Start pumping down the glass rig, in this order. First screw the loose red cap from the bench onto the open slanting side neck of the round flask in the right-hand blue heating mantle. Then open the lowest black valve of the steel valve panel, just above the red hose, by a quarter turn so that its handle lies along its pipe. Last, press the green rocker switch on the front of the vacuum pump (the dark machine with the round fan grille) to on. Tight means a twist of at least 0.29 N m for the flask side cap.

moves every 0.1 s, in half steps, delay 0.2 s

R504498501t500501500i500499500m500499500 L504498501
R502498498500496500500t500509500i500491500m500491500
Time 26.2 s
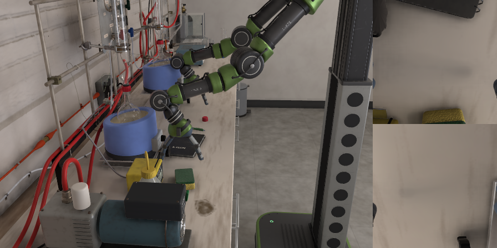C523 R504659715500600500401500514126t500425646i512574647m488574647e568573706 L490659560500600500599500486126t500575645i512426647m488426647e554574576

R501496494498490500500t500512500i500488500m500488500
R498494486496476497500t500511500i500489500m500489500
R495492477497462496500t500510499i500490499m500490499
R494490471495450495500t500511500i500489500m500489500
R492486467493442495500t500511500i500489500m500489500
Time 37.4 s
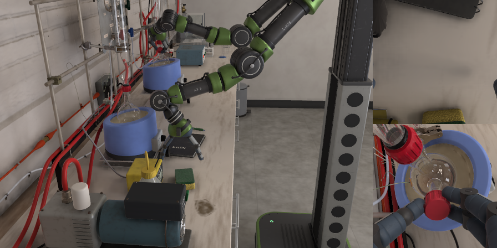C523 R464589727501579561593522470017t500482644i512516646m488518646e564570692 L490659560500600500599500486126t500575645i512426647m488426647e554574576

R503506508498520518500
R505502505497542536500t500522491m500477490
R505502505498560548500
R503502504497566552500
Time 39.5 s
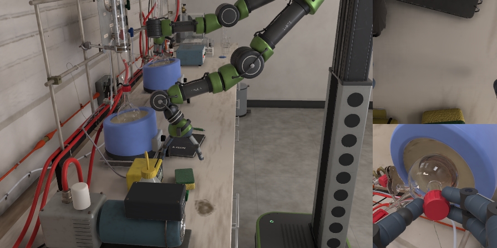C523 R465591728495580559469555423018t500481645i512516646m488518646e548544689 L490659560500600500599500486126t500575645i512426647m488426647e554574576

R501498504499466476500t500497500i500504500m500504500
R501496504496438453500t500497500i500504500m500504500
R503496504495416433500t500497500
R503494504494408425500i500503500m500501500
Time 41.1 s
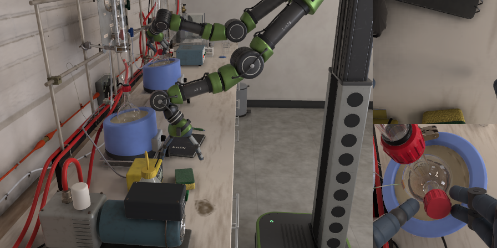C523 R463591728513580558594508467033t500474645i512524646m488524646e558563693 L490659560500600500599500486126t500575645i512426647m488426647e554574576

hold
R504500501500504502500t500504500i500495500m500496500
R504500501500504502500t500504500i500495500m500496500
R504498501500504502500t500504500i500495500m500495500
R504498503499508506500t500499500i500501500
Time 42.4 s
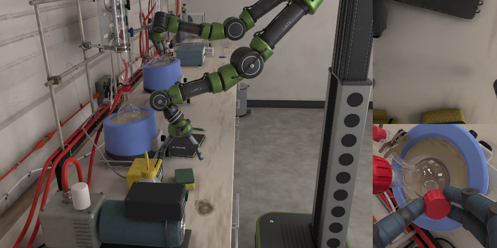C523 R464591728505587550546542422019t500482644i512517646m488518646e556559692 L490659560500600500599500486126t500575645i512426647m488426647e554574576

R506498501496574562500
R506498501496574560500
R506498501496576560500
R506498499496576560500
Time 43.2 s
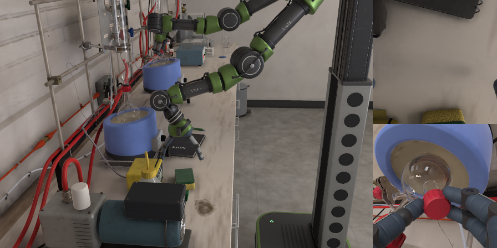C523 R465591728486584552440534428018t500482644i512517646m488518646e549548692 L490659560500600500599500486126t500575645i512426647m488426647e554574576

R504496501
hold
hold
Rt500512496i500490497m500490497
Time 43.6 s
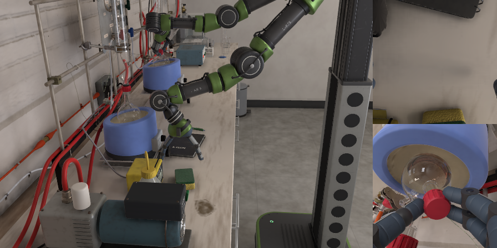C523 R465592728484583553429528435018t500482644i512517646m488518646e548546692 L490659560500600500599500486126t500575645i512426647m488426647e554574576

R504496501498498500500t500499500i500499500m500499500
R504496501498496498500t500499500i500501500m500501500
R504498503499490494500t500498500i500503500m500503500
R504498503501468474500t500498500i500504500m500504500
R502496502502442454500
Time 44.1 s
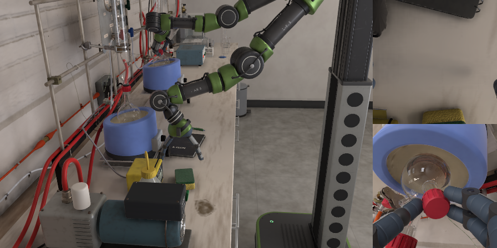C523 R464591728484584552431528433023t500479645i512519646m488520646e548546692 L490659560500600500599500486126t500575645i512426647m488426647e554574576

R502496502502422436500
R502498502503414430500i500502500
R502498502505412430500t500499500m500501500
R502498502505412430500i500502500m500501500
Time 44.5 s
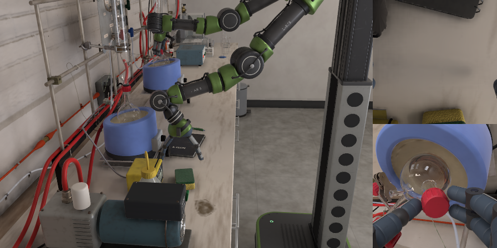C523 R464591728492587548474545414028t500477645i512522647m488523647e551552691 L490659560500600500599500486126t500575645i512426647m488426647e554574576

R502498502505412430500t500498501m500501500
R500498502503412430500m500501500
R500500502503412430500
R500500500503414432500t500499500
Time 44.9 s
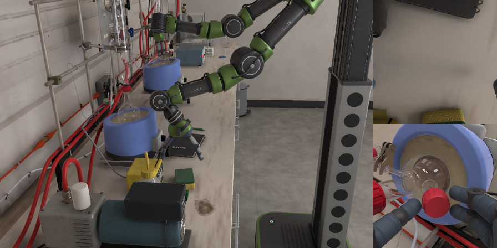C523 R464591728504587549540544419031t500475645i512524647m488524647e555559692 L490659560500600500599500486126t500575645i512426647m488426647e554574576

R502500500503414432500
R502500500504418436500
R502500500504440454500
hold
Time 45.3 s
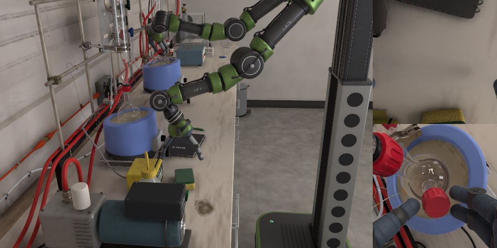C523 R463592728513582555587517454032t500475645i512524647m488524647e558562693 L490659560500600500599500486126t500575645i512426647m488426647e554574576

hold
hold
hold
hold
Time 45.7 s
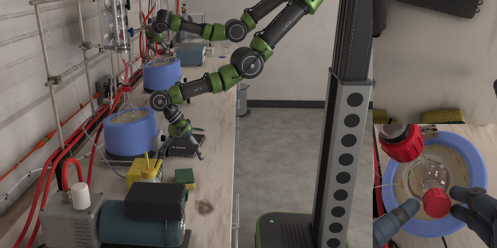C523 R463592728513580558594509467032t500475645i512524647m488524647e558563693 L490659560500600500599500486126t500575645i512426647m488426647e554574576

hold
R506498503
hold
R506498501
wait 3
R504498503498500500500t500504500i500496500m500496500
R501496504t500505500i500495500m500495500
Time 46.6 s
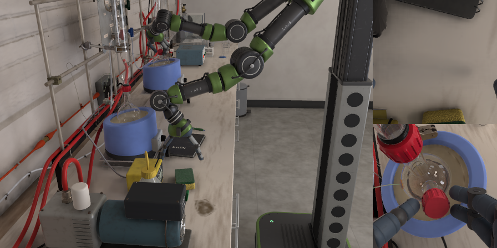C523 R464591728513580558594509467032t500475645i512524647m488524647e559563693 L490659560500600500599500486126t500575645i512426647m488426647e554574576

R501496504500502502500t500505500i500495500m500495500
R502496502500504502500t500505500i500495500m500495500
Rt500505500i500495500m500499500
R504498503499508506500t500505499i500496499m500496499
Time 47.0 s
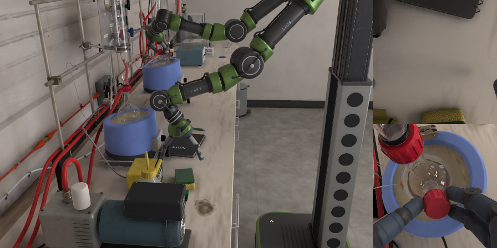C523 R463591728513581557593509466023t500480646i512520647m488520647e558563693 L490659560500600500599500486126t500575645i512426647m488426647e554574576

R504498503499526522500t500514494i500489496m500488496
R506498503499550540500t500523489i500482492m500480492
R506496503497566552500t500525487i500480491m500478491
R506496503498572558500t500525488i500479492m500478491
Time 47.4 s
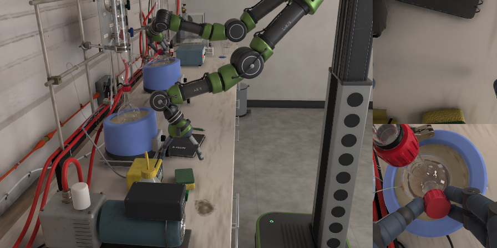C523 R463591728512583555586518453019t500482645i512518647m488519647e558562693 L490660560500600500599500486126t500575645i512426647m488426647e554574576

R508496503498572560500
R508496503498572560500
R508496503498574558500i500479491
R508496501496574558500
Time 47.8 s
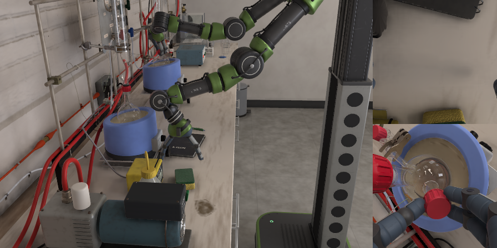C523 R464591729505587550548542423018t500483645i512518647m488519647e556560692 L490659560500600500599500486126t500575645i512426647m488426647e554575576

R508498501496574558500
R508498501496572560500
R506498501498574560500
R506498501498574560500
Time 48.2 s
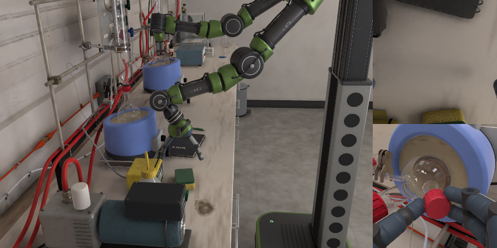C523 R464591729495588548494548412018t500483644i512518646m488519647e553555692 L490659560500600500599500486126t500575645i512426647m488426647e554574576

R506498501496574558500
R506498501497568556500
R506498501497548538500
hold
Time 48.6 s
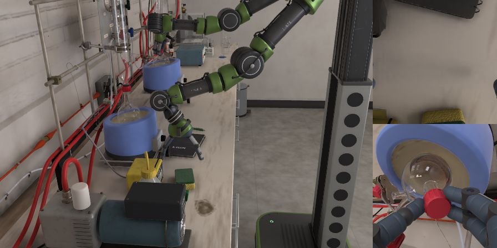C523 R465591729486585551443535426018t500483644i512518647m488519647e549548692 L490659560500600500599500486126t500575645i512426647m488426647e554574576

R504496501499508506500
hold
hold
hold
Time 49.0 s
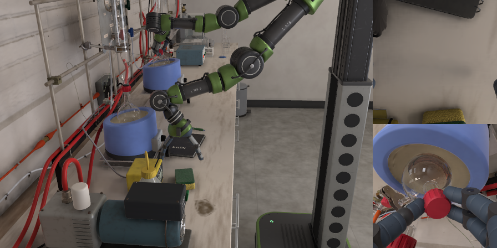C523 R465592728485584553432530433018t500483645i512518647m488519647e548546692 L490659560500600500599500486126t500575645i512426647m488426647e554574576

R504496503498498500500t500518492i500484494m500483494
Rt500506498i500494498m500494498
R504496503500496498500t500499500i500501500m500501500
R504496503501492494500t500498500i500502500m500502500
R502496502501468476500t500498500i500503500m500503500
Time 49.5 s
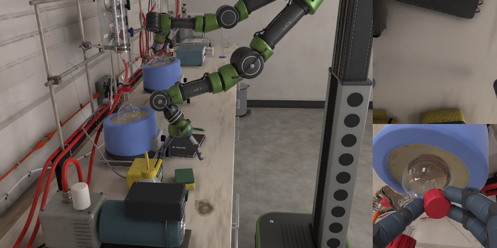C523 R465591728485584552433530432021t500481645i512519647m488519647e548547692 L490659560500600500599500486126t500575645i512426647m488426647e554574576

R502496502502442454500t500497500i500504500m500504500
R502498502502424438500t500495500i500505500
R504498503503418432500t500495500i500503500
R501498504503416432500t500497501
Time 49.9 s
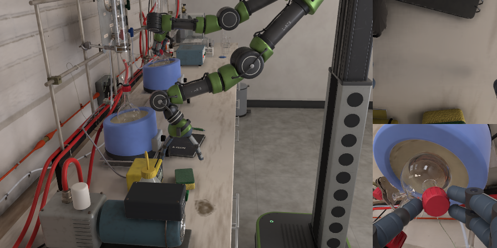C523 R464591728490587549462542418029t500477645i512523647m488523647e550550691 L490659560500600500599500486126t500575645i512426647m488426647e554574576

R502498502505414432500
R500498502505414434500
R500498502504420438500
R502498502504444456500
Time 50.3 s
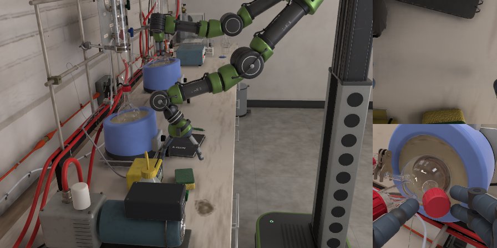C523 R464591728501587548525547415033t500474646i512525647m488524647e554557692 L490659560500600500599500486126t500575645i512426647m488426647e554574576

R504498503501470476500
hold
hold
hold
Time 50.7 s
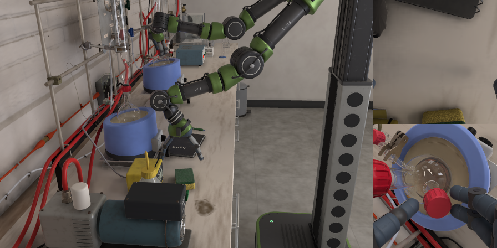C523 R464591729507586550554539426033t500474646i512525647m488524647e556560692 L490659560500600500599500486126t500575645i512426647m488426647e554574576

R506500501499502504500t500505500i500495500m500495500
R506500501501504506500t500506500i500494500m500494500
Rt500506500i500494500m500494500
R504500501501504504500t500506500i500494500m500494500
R504498503500504502500t500501499i500494499m500499499
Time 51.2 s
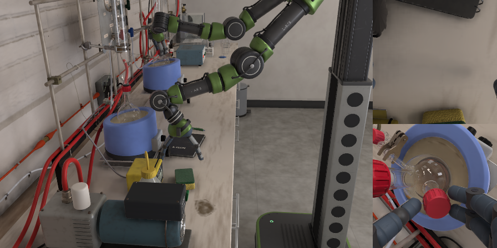C523 R464591728505586551553541425025t500479646i512520647m488521647e557561692 L490659560500600500599500486126t500575645i512426647m488426647e554574576

R504498503499508504500t500506497i500496498m500495498
R506498503499526520500t500517493i500489495m500487495
R506498503497546538500t500524489i500483493m500481493
R508498501497562550500
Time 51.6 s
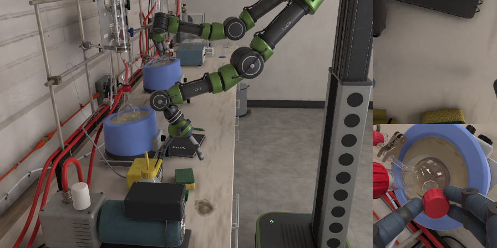C523 R464591728505586550549542424021t500480645i512518647m488519647e556560692 L490659560500600500599500486126t500575645i512426647m488426647e554574576

R508496501497568554500i500483493
R508498501497568554500t500523489i500481492m500481492
R508498501497568554500t500525489i500480492m500479492
R508498499497568556500
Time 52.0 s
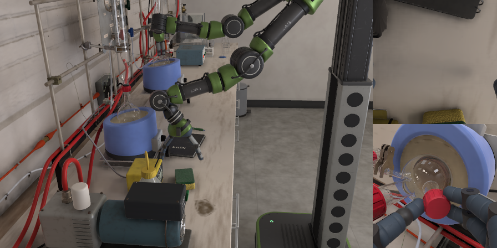C523 R464591729498587548506548413019t500482644i512517646m488518647e553555691 L490659560500600500599500486126t500575645i512426647m488426647e554574576

R506498499497566552500i500482492m500479491
R504498501499548538500i500483493m500477490
R502496502
hold
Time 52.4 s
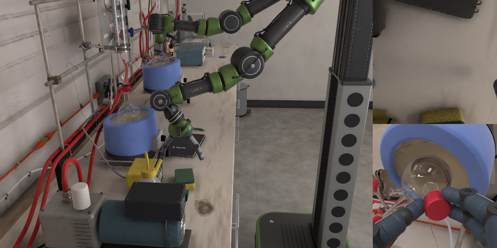C523 R465592728489586550458542419017t500483644i512515646m488520647e550550691 L491659560500600500599500486126t500575645i512426647m488426647e554574576

hold
hold
R500496502498500502500t500512495i500492497m500487495 L495490493499502508500t500491500i500509500m500509500
R500496502498498500500t500499500i500499500m500499500 L484480482498502516500t500488500i500512500m500512500
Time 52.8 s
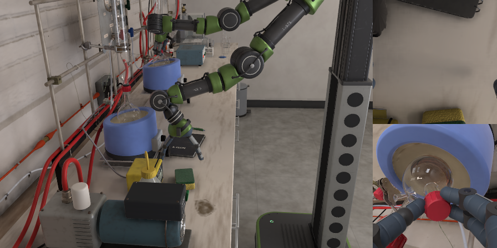C523 R465592728489585551451540423017t500483644i512514646m488520647e550549691 L490659560500600500599500486126t500575645i512426647m488426647e554574576

Rt500498500i500501500m500501500 L468458464498506530500t500489500i500511500m500511500
R500494502500496500500t500498500i500503500m500503500 L461438446497508542500t500489500i500511500m500511500
R500488498t500497500i500504500m500504500 L465422429495508554500t500489500i500511500m500511500
R501480490500498502500t500492500i500511500m500507499 L481418415492506558500t500489500i500511500m500511500
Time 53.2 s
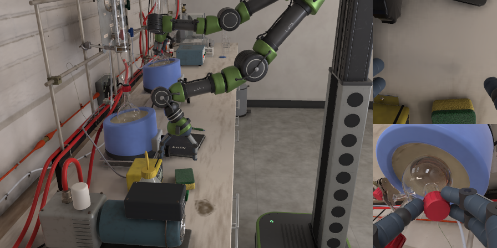C523 R465592728489586551452540422022t500479645i512516646m488522647e550549691 L485654555485599499597514483105t500561646i512440647m488440647e560579575

R501466474499502506500t500483501i500521500m500514500 L506430396491500557500t500489500i500511500m500511500
R501456458496502512500t500483501i500523500m500515500 L530450379489496553500t500489500i500511500m500511500
R496452441495502526500i500514500m500511500 L548470367490490549500t500489500i500511500m500511500
R489454428491500541500t500495500i500505500 L554484364488488545500t500489500i500511500m500511500
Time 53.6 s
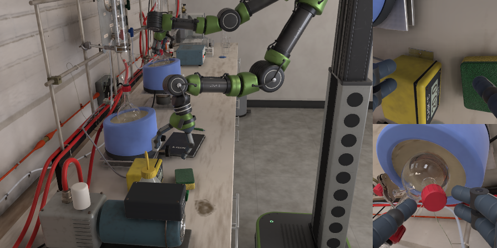C523 R464587725486585550450538422052t500465646i512534647m488534647e550550690 L483642537454588495587545480077t500548646i512454647m488454647e576589572

R486466424485502556500 L558490364488488543500t500489500i500512500m500512500
R484474423477504566500i500499500 L560490367487486541500t500488500i500512500m500512500
R485484429471508569500 L562486367484486542500t500488500i500512500m500512500
R487488432467508568500 L560482367484484542500t500487500i500513500m500513500
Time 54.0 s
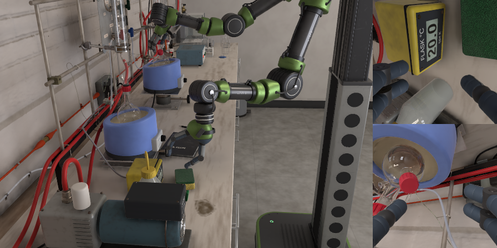C523 R461580711462581544441515420062t500460646i512540646m488539647e556558685 L492639513433573486574565482050t500534646i512467647m488467647e590594570

R490490434463510568500 L560478367482482542500t500495499i500504499m500504499
R493490432459510565500 L558476366482482542500t500487496i500511497m500511497
R493490432457512565500 L558474366480482542500t500496499i500503499m500503499
R493490432456512563500 L558472368480480542500t500490497i500508498m500508498
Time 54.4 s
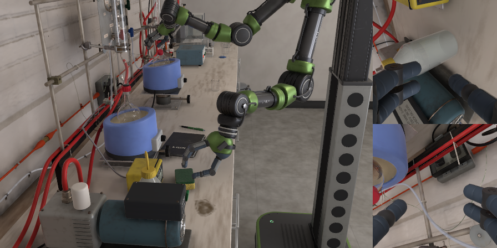C523 R458578698433567531439473425062t500460646i512539646m488539647e564568683 L502635489419552473557580482027t500522645i512478646m488478646e599596568

R495490433454510563500 L557470374481480540500t500503501i500499501m500499501
R494490435452510560500 L553468384481480538500t500498500i500502500m500502500
R496490437448508558500 L544474409484484530500t500505502i500497501m500497501
R496490437446508556500 L532480440487488521500i500498501m500498501
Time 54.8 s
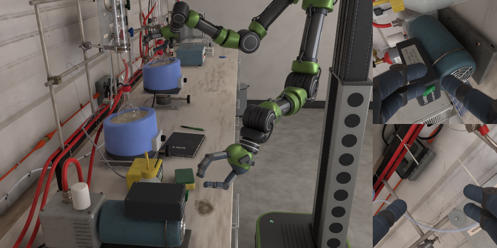C523 R456576686413545521452434442062t500460646i512539646m488539647e572576682 L511630466413527459539589477019t500518644i512482646m488482646e602596564

R496490437445508553500 L518488470
R496490439445508551500
R498490441445506549500
R499490443448504544500
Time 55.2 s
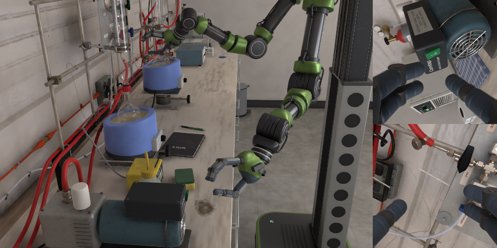C523 R454574674403520515476408470062t500460646i512539646m488539647e580582682 L515628457413517453532591474023t500521645i512480646m488480646e603596562

R500492456457502535500
R502492468469502524500
R502496484482500514500
hold
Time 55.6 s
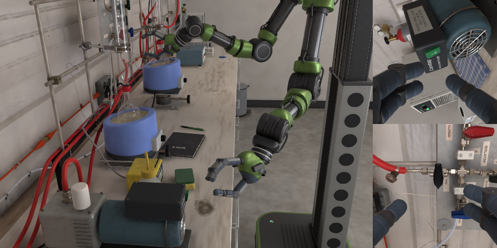C523 R453572666401502515497400497062t500460646i512539646m488539647e585585681 L515628457413517453532591474024t500521645i512480646m488480646e603596562

hold
hold
hold
hold
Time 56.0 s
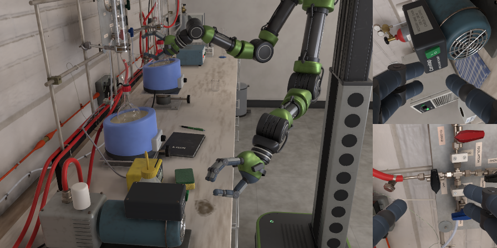C523 R453572665401500514500400501062t500460646i512539646m488539647e586586681 L515628458413517453532591474024t500521645i512480646m488480646e603596562

hold
L504496501
R502498502 L506494503
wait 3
R491498505t500504500i500496500m500496500 Lt500496500i500504500m500504500
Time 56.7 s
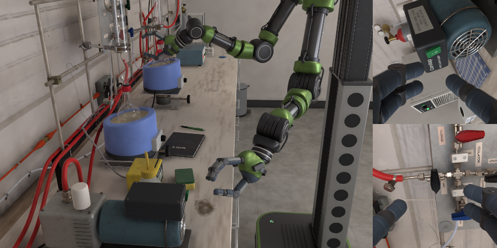C523 R453572665401500514500400501062t500460646i512539646m488539647e585586681 L515627458413517453532591474024t500521645i512480646m488480646e603596562

R475498505t500505500i500495500m500495500 Li500505500m500505500
R453498508t500505500i500495500m500495500 Lt500496500
R436498508t500505500i500495500m500495500 Lt500496500i500505500m500505500
R432498507502500500500t500505500i500495500m500494500 Lt500496500i500505500m500505500
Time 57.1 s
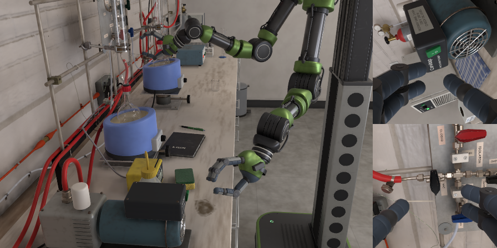C523 R449572665401500514500400501054t500464646i512535646m488535647e582584681 L515627458413517453532591474016t500517645i512484646m488484646e603596562

R438498508t500505500i500495500m500494500 Lt500496500i500505500m500505500
R453498508t500505500i500495500m500494500 Lt500496500i500505500m500505500
R463496507t500505500i500495500m500494500 Lt500496500i500505500m500505500
R475498507t500505500i500495500m500494500 Lt500496500i500505500m500505500
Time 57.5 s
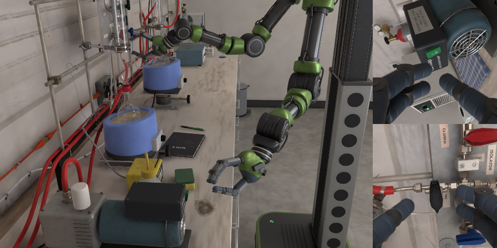C523 R437572666401500515500400500042t500470646i512530647m488529647e574577680 L515627458413517453532591474006t500512645i512490647m488490647e603596562

R483498506t500505500i500495500m500494500 Lt500495500i500505500m500505500
R491498505496500499500t500505500i500495500m500494500 Lt500495500
R498498502492500501500t500505500i500495500m500494499 Lt500497499i500503499m500503499
Rt500505500i500495500m500494499 Lt500490495i500509496m500509496
